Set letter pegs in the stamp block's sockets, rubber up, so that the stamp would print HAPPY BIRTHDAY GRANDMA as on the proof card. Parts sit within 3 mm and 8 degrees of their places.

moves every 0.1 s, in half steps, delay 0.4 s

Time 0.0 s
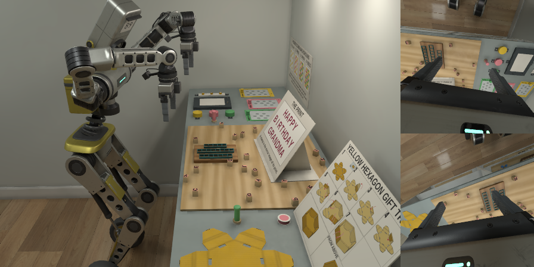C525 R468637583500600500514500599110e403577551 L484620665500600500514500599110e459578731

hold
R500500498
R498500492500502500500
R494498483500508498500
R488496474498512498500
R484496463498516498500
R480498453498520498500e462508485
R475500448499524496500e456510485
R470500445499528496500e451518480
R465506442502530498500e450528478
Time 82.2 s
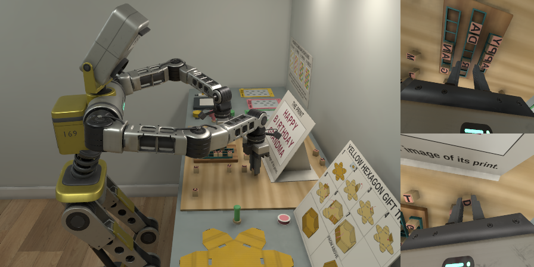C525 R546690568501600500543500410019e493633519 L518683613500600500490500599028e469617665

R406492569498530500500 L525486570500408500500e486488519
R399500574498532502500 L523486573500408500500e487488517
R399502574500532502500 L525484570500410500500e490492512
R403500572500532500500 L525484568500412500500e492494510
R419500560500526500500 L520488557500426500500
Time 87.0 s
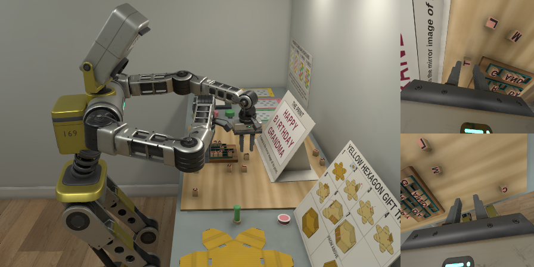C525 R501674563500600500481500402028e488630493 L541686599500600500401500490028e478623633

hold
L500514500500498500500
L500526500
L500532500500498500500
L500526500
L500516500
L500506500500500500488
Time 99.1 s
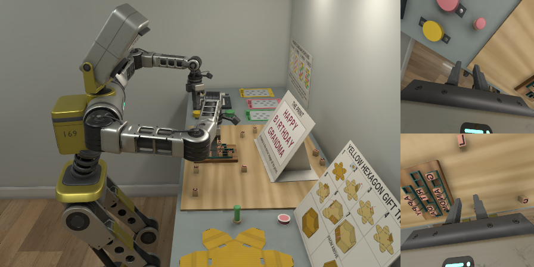C525 R510676575501600501499501400028e492630505 L488674694500600500541500409028e416615703

hold
hold
hold
hold
B500500497
B500500491
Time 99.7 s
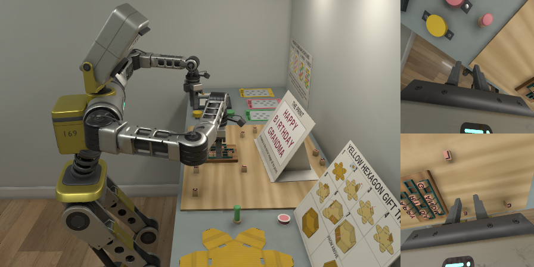C525 R512674569500600500499500400028e491630500 L487674694500600500542500409028e415616703

B500500485
B500500479
B500500472
L502500498 B500500466
B500500460
R500500498 B500500455
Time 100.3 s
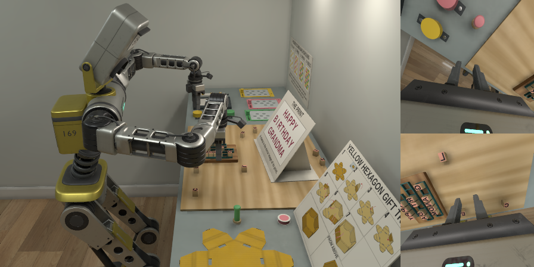C525 R512674564500600500495500400028e488630497 L492674691500600500538500408028e421616702

B500500450
B500500445
B500500440
B500500435
B500500431
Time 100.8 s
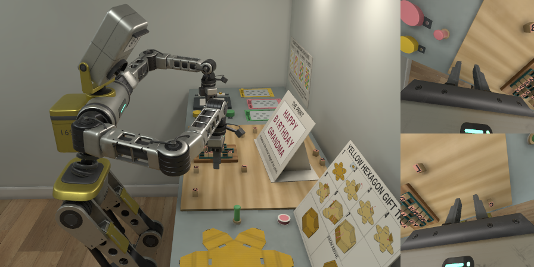C525 R509674546500600500479500402028e475630483 L509674674500600500523500403028e441616697

B500500428
R500500498 L502500498 B500500425
B500500422
B500500419
B500500417
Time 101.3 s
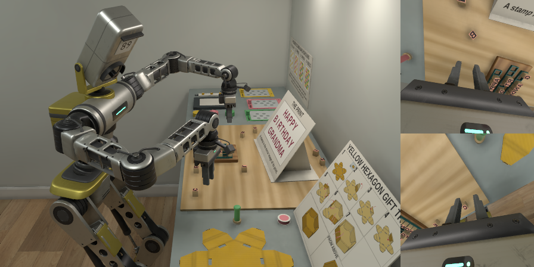C525 R499674520500600500456500410028e450630467 L531674644500600500499500400028e470616683

L500500500500502500500 B500500416
B500500416
B500500415
B500500415
B500500415
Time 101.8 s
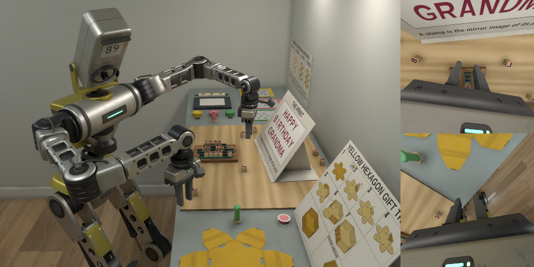C525 R478674492500600500431500428028e416630457 L546674600500600500468500405028e501615656

B500500417
B500500418
B500500420
B500500422
B500500425
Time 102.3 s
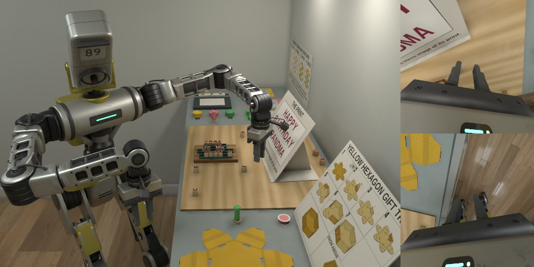C525 R448674471500600500411500454028e378630458 L547674552500600500439500421028e522615619

L500500502 B500500428
B500500432
B500500436
B500500441
B500500445
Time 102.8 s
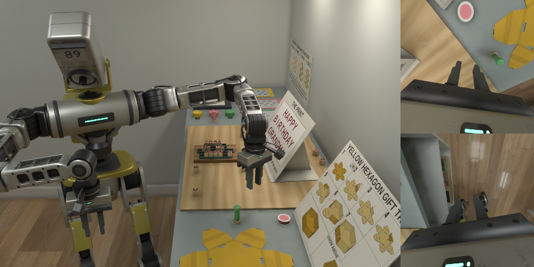C525 R417674461500600500402500481028e345630469 L535675510500600500419500442028e530615582

R502500500 B500500450
L500500502 B500500455
B500500461
B500500467
B500500473
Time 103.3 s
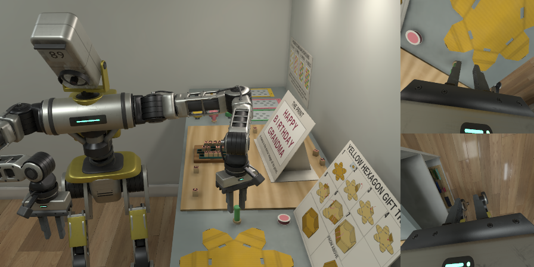C525 R392674460500600500400500503028e324630483 L518674482500600500408500461028e528615553

L502500500500498500500 B500500479
R502500502 B500500486
L502500502 B500500492
R502500500 B498500497
B491500500
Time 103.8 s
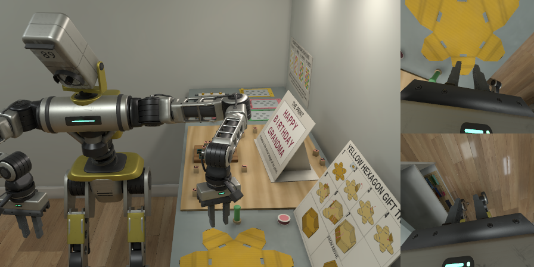C525 R379674462500600500401500515028e314630492 L507674469500600500404500471028e525616538

B479500500
B467500500
B456500500
B447500499
B440500499
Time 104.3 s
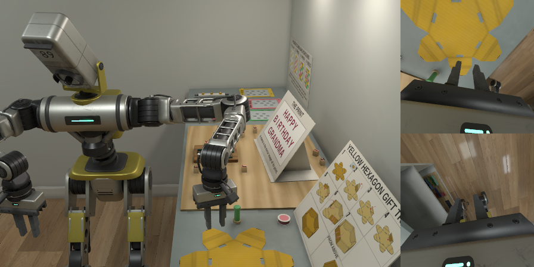C525 R378675466500600500401500517028e313630498 L505675471500600501404500472028e525616541

L498498502 B437500499
B436500500
B437500500
B440500499
B447500499
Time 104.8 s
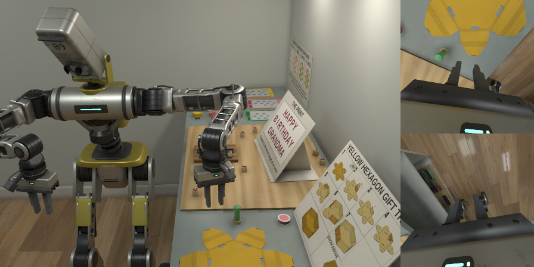C525 R378674495500600500401500517028e314630527 L506674501500600500404500473028e525616570

B455500500
B465500500
B477500500
B489500500
B498500506
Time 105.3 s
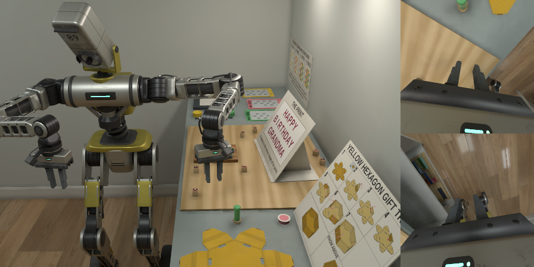C525 R378674526500600499401500517028e314630558 L506674531500600500404500473028e526616600

B501500519
R502500500 B501500537
L503500504 B499500551
B499500561
R502500500 L502500502 B499500565
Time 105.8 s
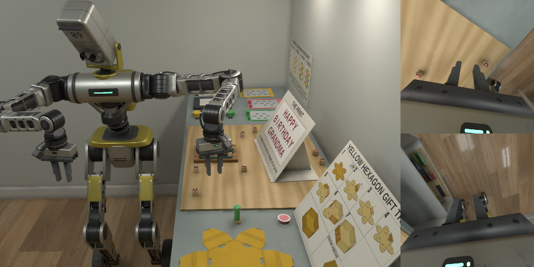C525 R381674532500600500401500515028e316630562 L509674540500600500404500471028e527616609

B500500564
B500500557
R498500500 B500500545
B499500529
L498500498 B499500512
